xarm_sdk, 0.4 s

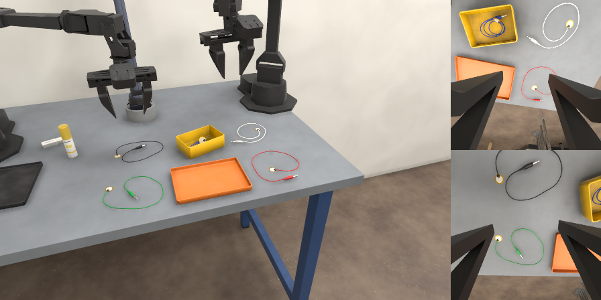R 288 -44 1003, -2 -2 -100, 2 100 -2, 66. L 311 222 1074, 3 2 -100, -7 100 2, 47. Camera 1003 -56 1316, -79 29 -54, 35 93 -2
right.set_servo_cartesian([287.5, -43.8, 1002.5, -178.8, -0.9, 178.9])
right.set_gripper_position(850)
left.set_servo_cartesian([311.4, 221.9, 1074.1, 178.8, 1.7, -175.8])
left.set_gripper_position(600)

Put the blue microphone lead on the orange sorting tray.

right.set_servo_cartesian([290.2, -84.9, 1004.2, -179.0, -0.9, 178.7])
left.set_servo_cartesian([298.9, 164.5, 1004.5, 179.7, 1.4, -168.7])
left.set_gripper_position(484)
